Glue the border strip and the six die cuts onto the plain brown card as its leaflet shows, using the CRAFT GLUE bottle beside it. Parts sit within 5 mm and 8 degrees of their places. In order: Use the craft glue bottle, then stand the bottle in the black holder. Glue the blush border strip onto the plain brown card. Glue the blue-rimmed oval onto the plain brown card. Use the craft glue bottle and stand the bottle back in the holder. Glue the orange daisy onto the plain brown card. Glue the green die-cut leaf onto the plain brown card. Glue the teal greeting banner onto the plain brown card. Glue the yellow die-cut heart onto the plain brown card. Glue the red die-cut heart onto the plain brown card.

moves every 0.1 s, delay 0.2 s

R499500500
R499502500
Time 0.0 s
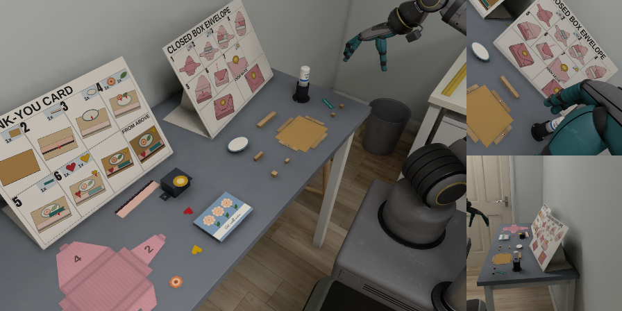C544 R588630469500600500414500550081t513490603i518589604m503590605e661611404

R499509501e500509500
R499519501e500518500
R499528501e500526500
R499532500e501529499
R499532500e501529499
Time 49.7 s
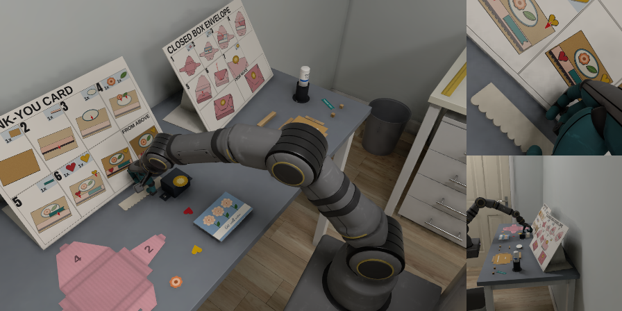C544 R445691412500600500425501566022t513516590i514563591m506537563e531614365

R500507501
hold
hold
hold
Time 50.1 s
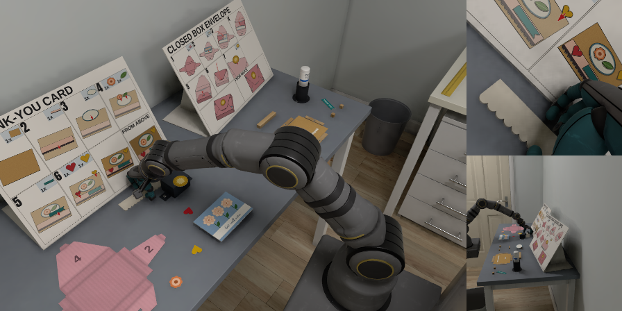C544 R444695412500600500425500566022t513516590i514563591m506537563e530616365

Rt500502500i500498500
Rt501505501i501496501
hold
Rt501504500i501496501
Ri500495501
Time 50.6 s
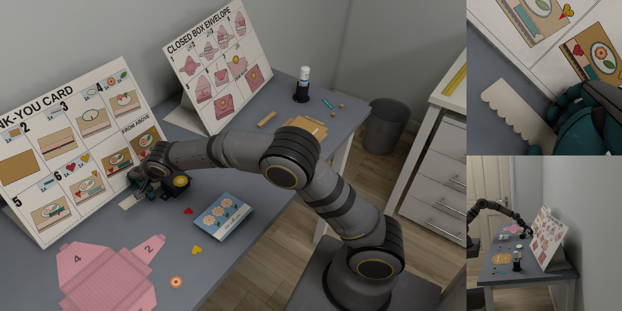C544 R444696412499600500425500566019t514517590i514561591m506537563e530616365

Rt500500499i500497499m500500499
Rt500502498i500496498m500500498
Rt500504498i501495498m500500497
Rm500500497
R501501500t500505499
Ri501494499m500500498
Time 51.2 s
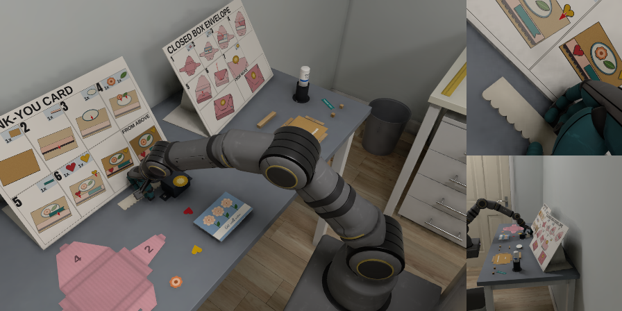C544 R444696412500600500425500566016t514519590i514559591m506537560e530616365

Rt500506498i501493498m500500498
hold
R501499500t500508498i501492498m500500498
R501495500
R500486500t500509497i501491497m500500498
R500474500t501510496i502490496
R500464501
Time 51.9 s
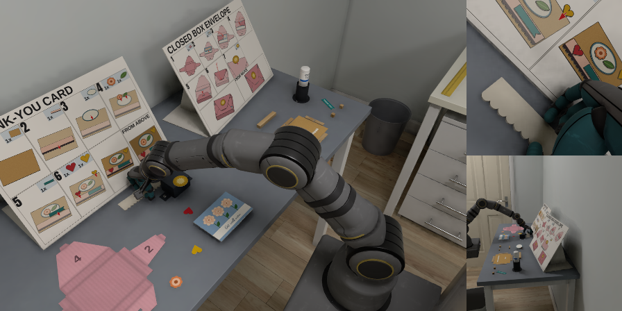C544 R444695412500600500425500566016t514519591i514559592m506537556e530616365

R501457501t501512496i502488495m500500499
R509460498498500501500
R525469493495499504500t501513495i501487494m500501498
R541480487491498507500
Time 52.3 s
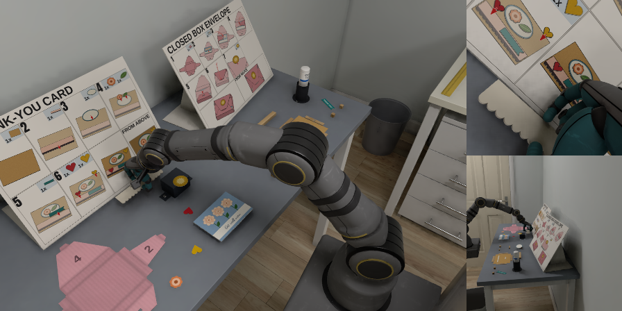C544 R444685412500600500425500566016t514519591i515559592m506537555e533613365

R552489483489497509500
R557494481487497510500
R559497481487497511500
R557499483485497512500
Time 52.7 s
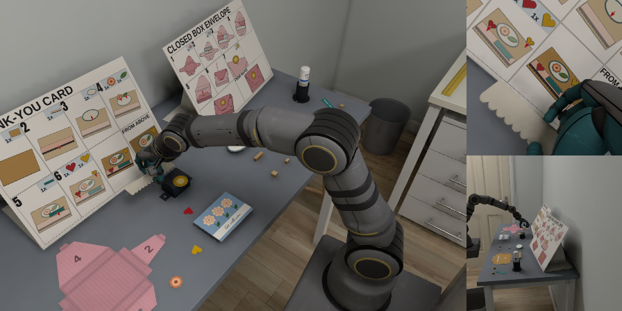C544 R455677408493599491423500564017t514519591i514559592m506538553e546604364

R552500487483497514500
R540501493480498516500
R526502501478499518500
R514503507477500519500
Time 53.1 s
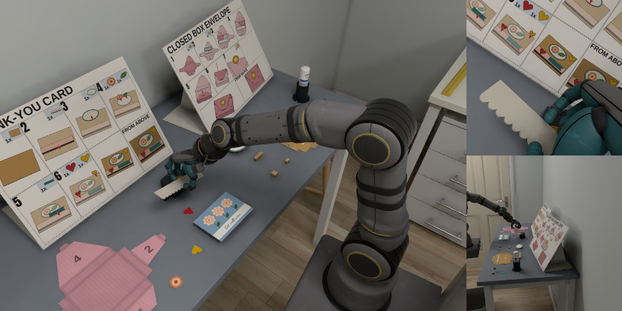C544 R474676402481595475421501561017t514519591i514559592m506538553e564598361

R509503511477500519500
R508503512477500519500
R508503512476500519500
R509504513476500520500
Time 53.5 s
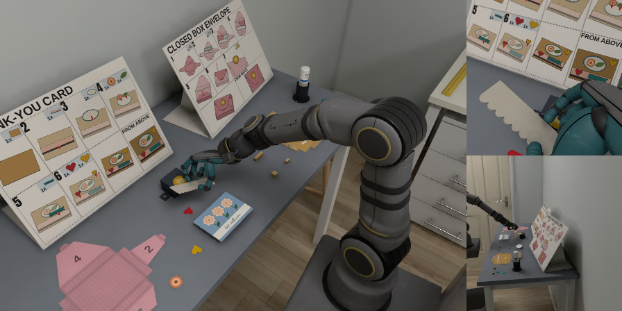C544 R481676402463579451420501561017t514519591i514558592m506538553e565599363

R510504514476500520500
R510505514477501519500
R509505513479500517500e486519534
R508505511482500515500t501508498i501494499
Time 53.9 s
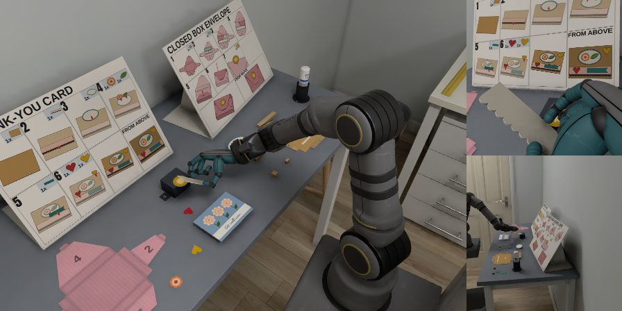C544 R483677406449553432420500560016t514519591i514558592m506538553e560602374

R507505509486500512500i500497501
R505504506490500508500t499494504i499501505m500499509
Rt499496504i499500504
Rt500499503i500499503
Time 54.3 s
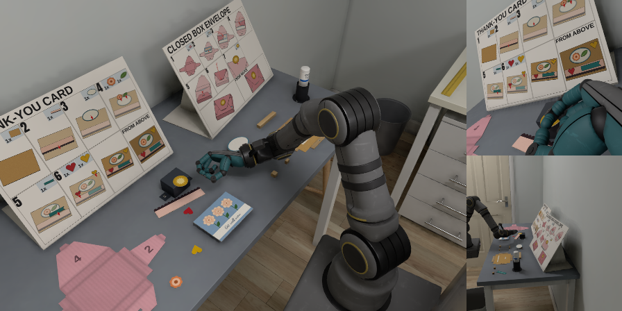C544 R485677409442527423420500560000t515533587i516545588m506538553e556608384

R500500500t500503501i500496500
Rt500505500
R498496500502500498500t500498500i499506500
R493485497506501492500t499491500i498513500
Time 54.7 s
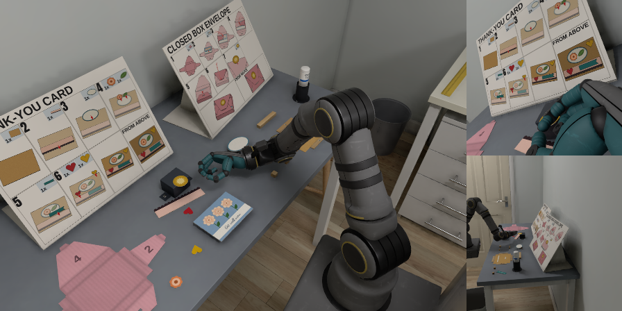C544 R486678410441521422420500560000t515530591i516545592m506537562e555610387

R487474493513501485500t499485501i498517500
R479467488520502476500t499488500i498515500
R474467486526503469500t499490501i499509500
R471477485529505467500t500495500
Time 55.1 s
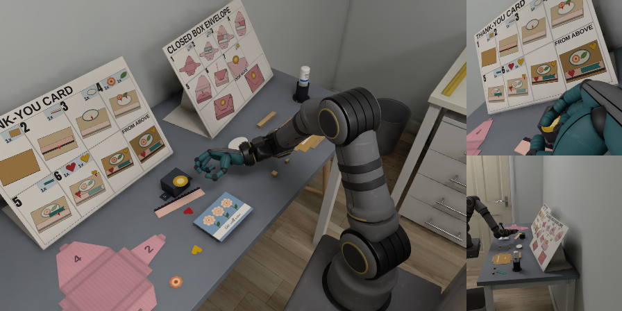C544 R484674409443530424421502561010t514524591i514555592m506537562e557606381

R472488487530506469500
R475498489527506475500t500499499
R479503492522506480500
R483506492519505483500
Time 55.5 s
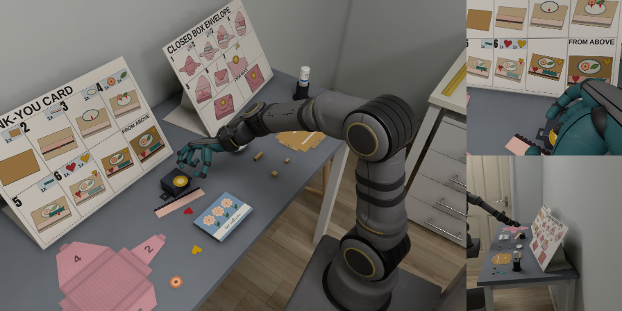C544 R476668404459570442425510565023t514515591i513564592m506537562e563599364

R484510493516504485500
R485513493515504486500
R486516493514504487500
R487519493514504488500
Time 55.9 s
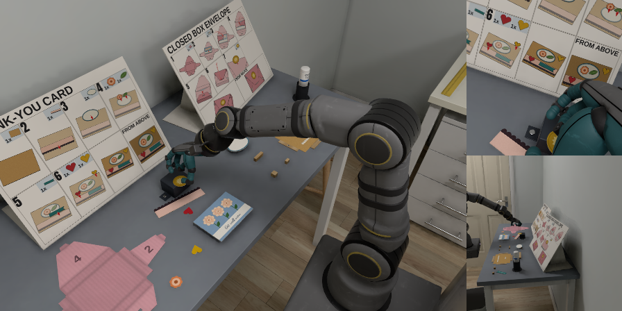C544 R470670402473589463431509572023t513515590i513564592m506537562e563599361

R488521494514504488500
R488523495513504489500
R488524495513504489500
R488529494514504489500
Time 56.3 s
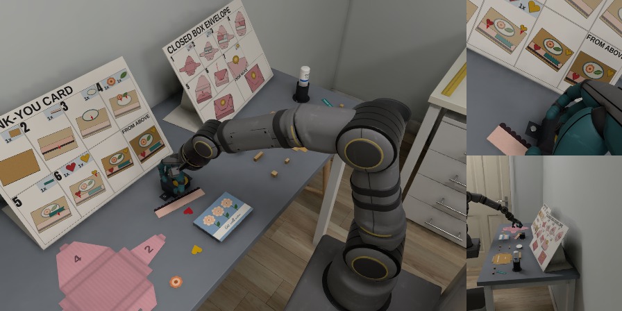C544 R466677400485597479436506576023t513515590i513564592m506537562e557600360

R488529494514503490500
R492521496510502493500
hold
hold
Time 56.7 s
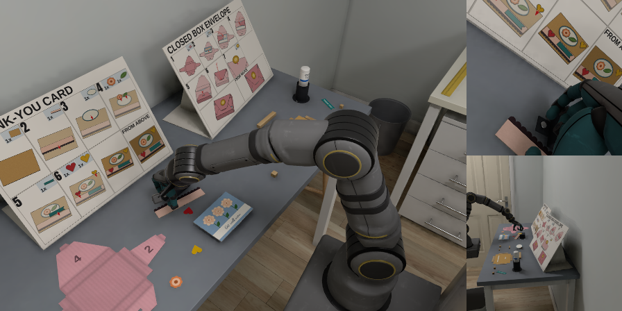C544 R462686398497600495439502580023t513515590i513564592m506537562e548603358

hold
R500500501
hold
R497507501
R493516500
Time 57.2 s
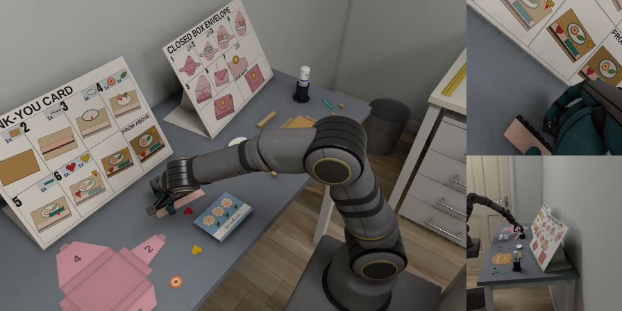C544 R461689397500600500440500580023t513515590i513564592m506537562e545604357

R493519500
R495515500
R498510501
R499507501
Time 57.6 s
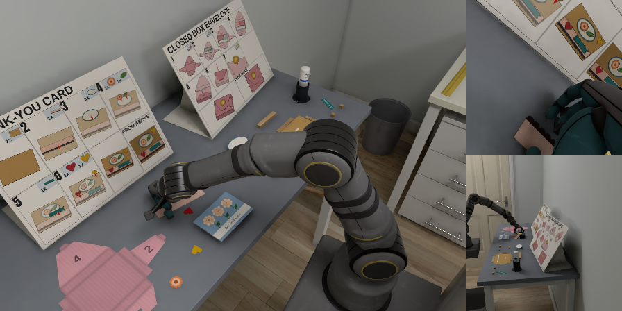C544 R460693397500600500440500580023t513515590i513564592m506537562e542606357

hold
hold
hold
Rt500501500i500499500
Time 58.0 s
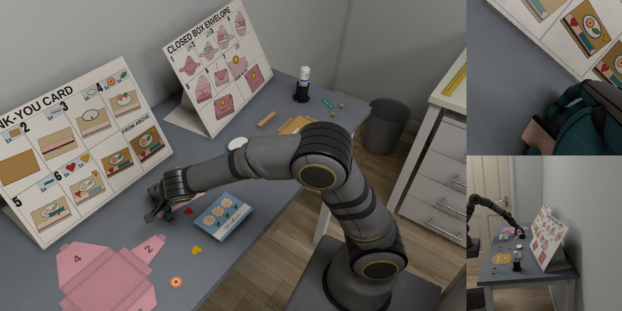C544 R459696397500600500440500580023t513515590i513564591m506537562e540607357

Rt500505500i500495500
hold
R501501500i501495500
hold
Ri500500501
Rt500498500i500499500
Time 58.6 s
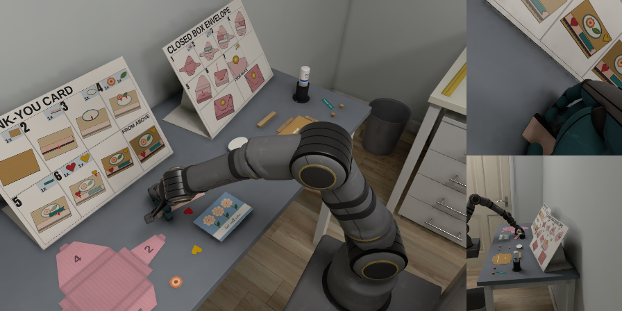C544 R459696397500600500440500580017t514519590i514560591m506537562e540607357

Rm500500499
Rt500499500i500498500
Rm500500498
hold
Rt500501500
hold
R498501499
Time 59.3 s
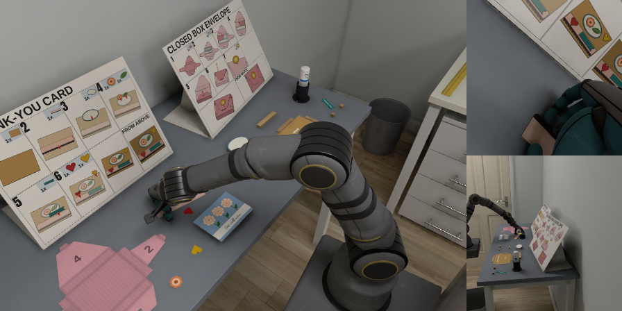C544 R459696397500600500440500580017t513518591i514558591m506537560e540607357

R492501495
R486501491
R481501487
R478501486
R478501485
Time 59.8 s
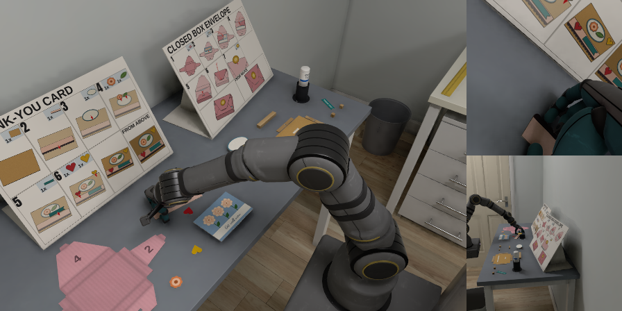C544 R457696395500600500440500580017t513518591i514558591m506537560e539607356

R477501485
R478500485
R478500485
R479500485
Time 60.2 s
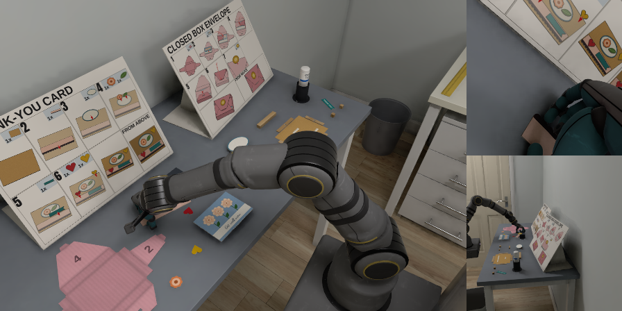C544 R450696390500600500440500580017t513518591i514558591m506537560e535610355

R482500487
R488500492i500499500
R494500496t500499500i500501500
Rt500498500i500502500
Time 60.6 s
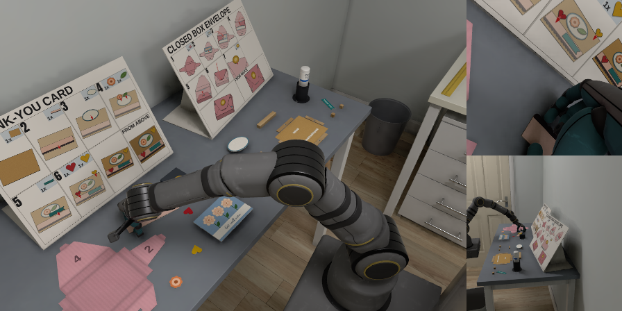C544 R443696385500600500440500580017t513518591i514558591m506537560e531614354

Rt500497500i500503500
R500500501t499497500i499503500
Rt499497500i499504500
Rt499497500
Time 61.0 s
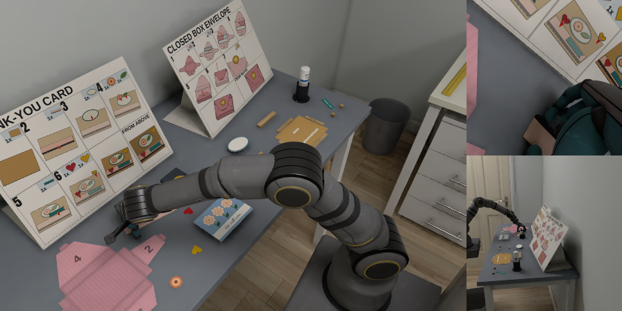C544 R442696384500600500440500580020t513516591i514560591m506537560e530614353

Ri500503500
Rt500498500
hold
hold
Rt501501500m500500502
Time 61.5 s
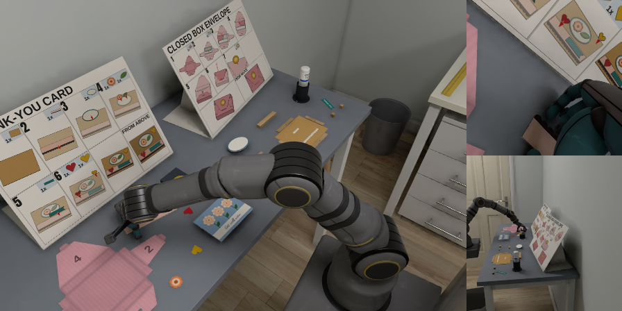C544 R442696385500600500440500580025t512513590i514564591m506537560e530614353

Ri500499500
Rm500500501
Rm500500499
R501498501
R505491503
R511485507t500501500i500499500
R522483514500501500500
R528486518t500502500i500500501m499500502
